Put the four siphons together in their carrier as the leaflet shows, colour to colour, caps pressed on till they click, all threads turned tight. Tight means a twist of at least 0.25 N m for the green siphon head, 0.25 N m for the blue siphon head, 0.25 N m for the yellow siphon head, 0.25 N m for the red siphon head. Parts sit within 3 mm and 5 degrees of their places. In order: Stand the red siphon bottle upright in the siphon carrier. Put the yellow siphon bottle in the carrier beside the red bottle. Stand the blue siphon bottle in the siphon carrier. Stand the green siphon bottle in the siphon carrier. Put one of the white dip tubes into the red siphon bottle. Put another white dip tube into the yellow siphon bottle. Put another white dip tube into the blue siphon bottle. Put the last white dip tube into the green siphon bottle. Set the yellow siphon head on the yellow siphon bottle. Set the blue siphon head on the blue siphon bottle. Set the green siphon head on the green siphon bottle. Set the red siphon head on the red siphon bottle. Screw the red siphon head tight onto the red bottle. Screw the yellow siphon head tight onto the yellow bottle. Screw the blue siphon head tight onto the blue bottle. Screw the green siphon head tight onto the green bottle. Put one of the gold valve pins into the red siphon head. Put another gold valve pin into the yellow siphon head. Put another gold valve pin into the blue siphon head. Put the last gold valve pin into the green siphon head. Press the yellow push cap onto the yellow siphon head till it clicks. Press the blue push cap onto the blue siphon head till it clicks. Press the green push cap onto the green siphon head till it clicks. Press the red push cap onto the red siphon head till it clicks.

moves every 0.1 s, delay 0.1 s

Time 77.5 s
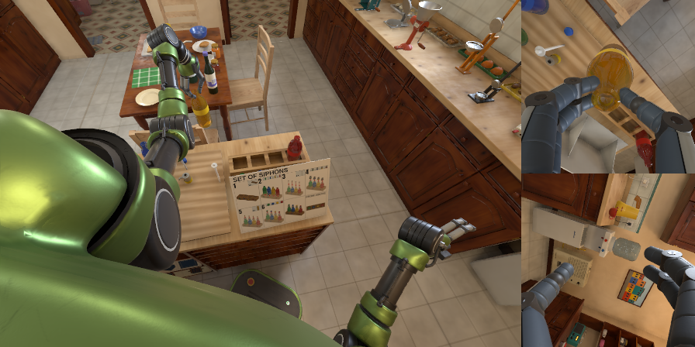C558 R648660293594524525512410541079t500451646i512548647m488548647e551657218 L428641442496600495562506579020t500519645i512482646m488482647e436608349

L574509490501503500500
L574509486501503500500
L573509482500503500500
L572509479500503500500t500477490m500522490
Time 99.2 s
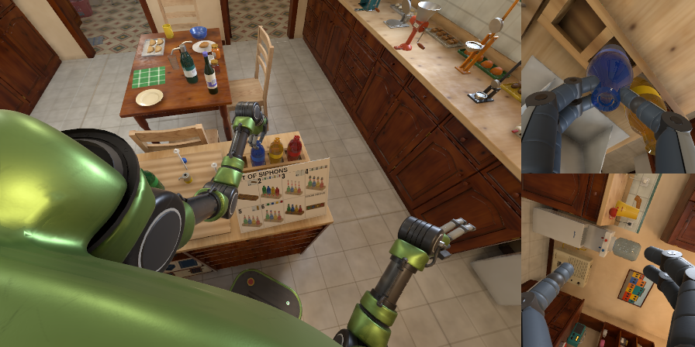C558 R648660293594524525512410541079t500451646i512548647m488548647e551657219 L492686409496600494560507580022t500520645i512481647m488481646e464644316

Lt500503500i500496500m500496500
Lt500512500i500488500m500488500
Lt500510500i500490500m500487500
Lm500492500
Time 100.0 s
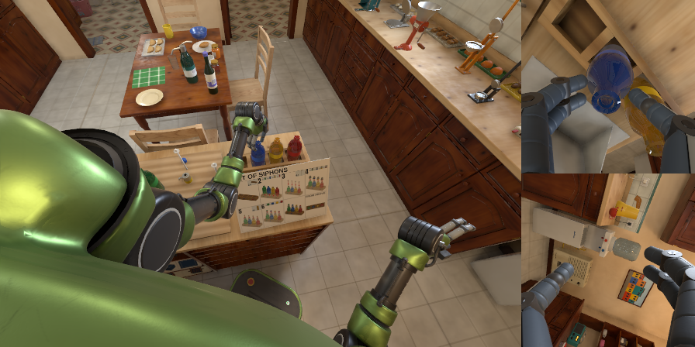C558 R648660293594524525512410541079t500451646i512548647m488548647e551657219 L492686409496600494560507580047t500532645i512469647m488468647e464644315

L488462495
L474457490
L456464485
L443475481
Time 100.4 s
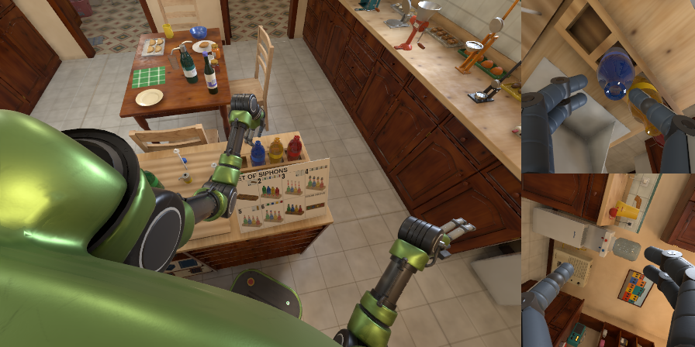C558 R648660293594524525512410541079t500451646i512548647m488548647e550657218 L488674407495600495560507580046t500532645i512469647m488469647e463644316

L434487478500499500500
L430494477
L429497477
L429498477
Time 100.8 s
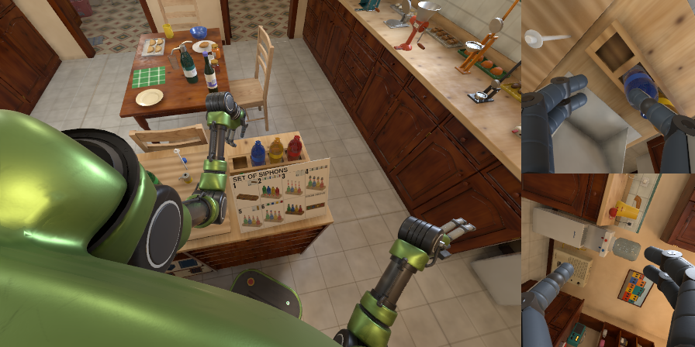C558 R648660293594524526512410541079t500451646i512548647m488548647e551657219 L467670401496600495559506580046t500532645i512469647m488469647e456647311

L430498477500499500500
L430498477
L429498477
L429498477
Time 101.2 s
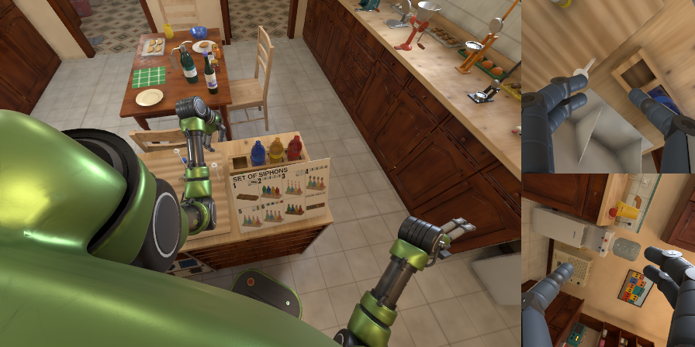C558 R648660293594524526512410541079t500451646i512548647m488548647e551657219 L444670394496600495558506581046t500532645i512469647m488469647e448650305

L429498477
L429499476499499500500
L429499476
L430499477500499500500
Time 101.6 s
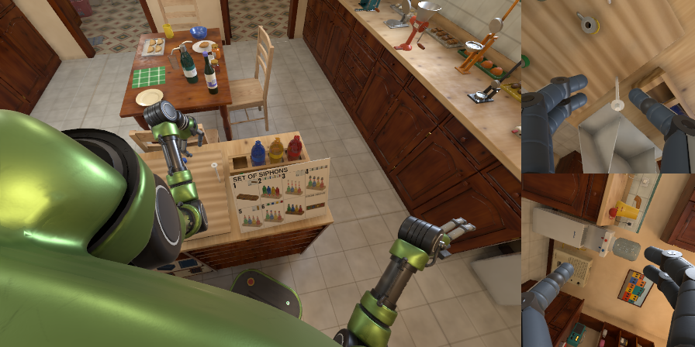C558 R648660293594524526512410541079t500451646i512548647m488548647e551657219 L422669387497600495558506581046t500532645i512469647m488469647e441650302

L430498477
L430498477
L429498476500499501500
L429499476
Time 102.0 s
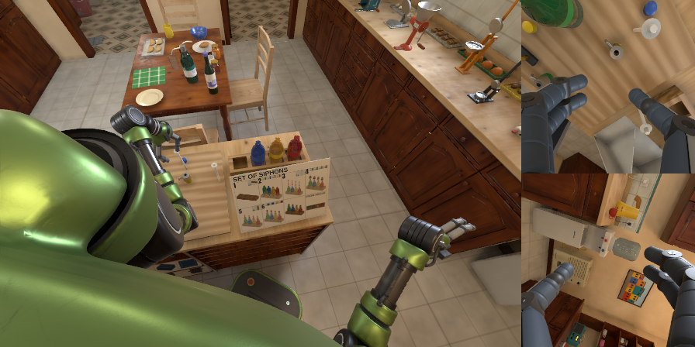C558 R648660293594524526512410541079t500451646i512548647m488548647e551657219 L399669380497600495557506582046t500532645i512469647m488469647e433649302

L429499476
L431500477500499500500
L436504479
L445511481
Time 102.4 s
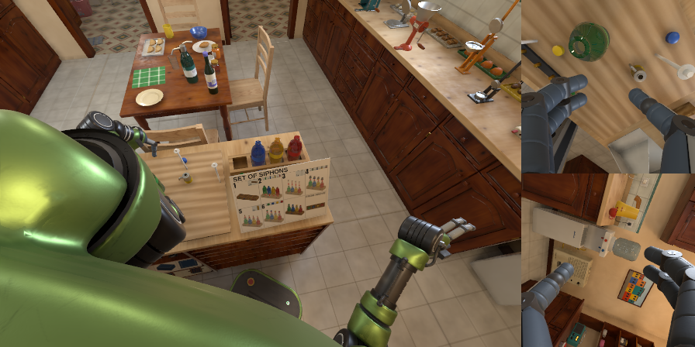C558 R648660293594524526512410541079t500451646i512548647m488548647e551657219 L376670373497600495557506582046t500532645i512469647m488469647e423646302

L463519486
L481523492
L493519496
L499511498
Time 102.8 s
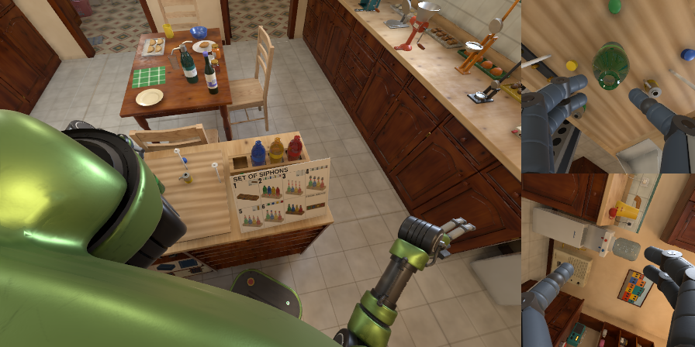C558 R648660293594524526512410541079t500451646i512548647m488548647e552657219 L364676369497600495556506582046t500532645i512469647m488469647e417644302

hold
hold
hold
hold
L501507499
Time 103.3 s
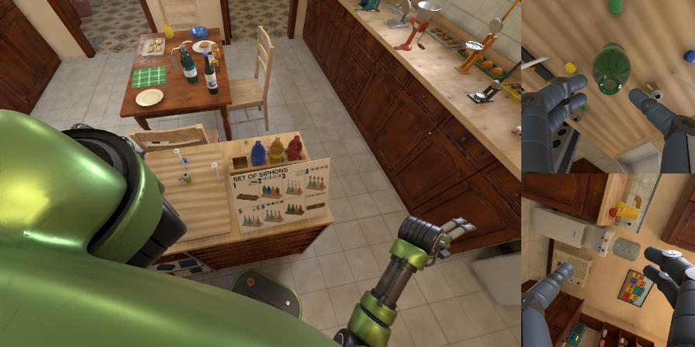C558 R648660293594524525512410541079t500451646i512548647m488548647e551657219 L364678369497600495556506582046t500532645i512469647m488469647e417644301

L501516500
L502522500
L501523500
L501517499
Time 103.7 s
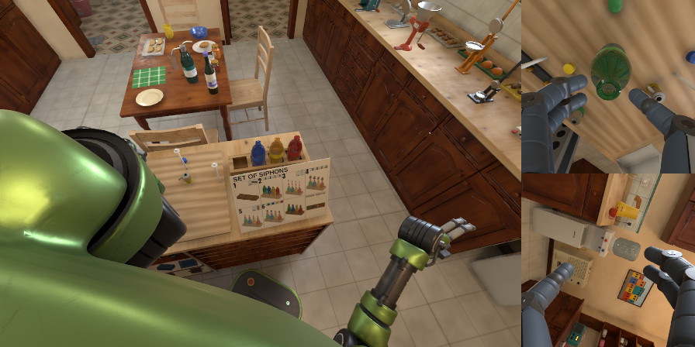C558 R648660293594524525512410541079t500451646i512548647m488548647e551657219 L364682369497600495556506582046t500532645i512469647m488469647e418645301

hold
hold
hold
hold
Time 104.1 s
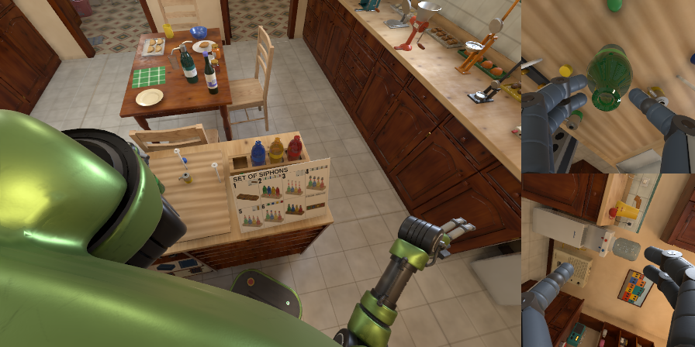C558 R648660293594524525512410541079t500451646i512548647m488548647e551657219 L364686369497600495556506582046t500532645i512469647m488469647e419645300

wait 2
Lt500496500i500505500m500505500
hold
Lt500496500i500505500m500505500
Lt500496500i500505500m500505500
Lt500496500i500505500m500505500
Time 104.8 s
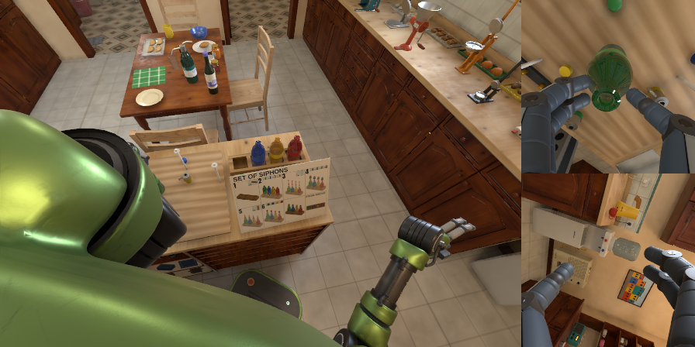C558 R648660293594524525512410541079t500451646i512548647m488548647e551657219 L364686369497600495556506582038t500529645i512473647m488473647e419645300

Lt500496500i500505500m500505500
Lt500496500i500505500m500505500
Lt500496500i500505500m500505500
Lt500496500i500505500m500505500
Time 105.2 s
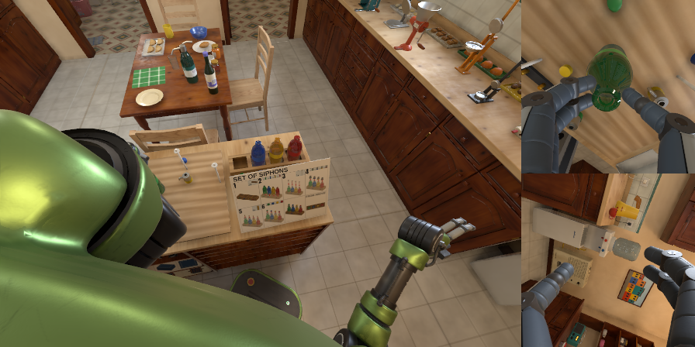C558 R648660293594524525512410541079t500451646i512548647m488548647e551657219 L364686369497600495556506582028t500524645i512479647m488479647e419645300

Lt500496500i500505500m500501500
Lt500500501i500501500m500501500
Lt500491497i500507497m500508497
Lt500482492i500514494m500515494
hold
L500492499i500514495m500515495
